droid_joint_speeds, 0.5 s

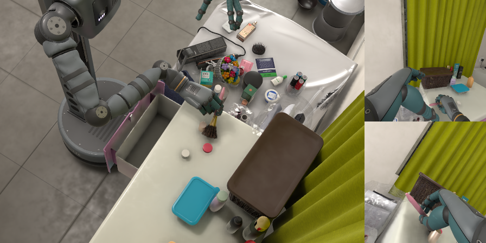R joints 61 28 -88 104 -16 -79 98, 562 -41 1047, 65 2 -76, 76 -10 65, 9, tips 15 34 124, 24 58 125, 7 58 125, -10 43 56, -22 42 51. L joints 48 49 -12 129 68 -73 64, 444 101 1284, 24 -71 -66, -94 -2 -33, 96, tips 15 12 123, 21 -106 124, 4 -106 125, -13 -107 122, -28 -104 102. Torso joints 837. Camera 707 -699 2468, -14 36 -92, 85 51 7

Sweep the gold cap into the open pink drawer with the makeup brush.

[-0.05, 0.05, -0.09, 0.26, -0.08, -0.23, 0.03, 1.00, 0.000, 0.000, 0.000, 0.000, 0.000, 0.000, 0.000, 0.000, 0.000, 0.000, 0.000, 0.000, 0.000, 0.000, 0.000, 0.01, 0.00, 0.00, 0.00, 0.00, 0.00, 0.00, 0.00, 0.000, 0.000, 0.000, 0.000, 0.000, 0.000, 0.000, 0.000, 0.000, 0.000, 0.000, 0.000, 0.000, 0.000, 0.000, -0.001]
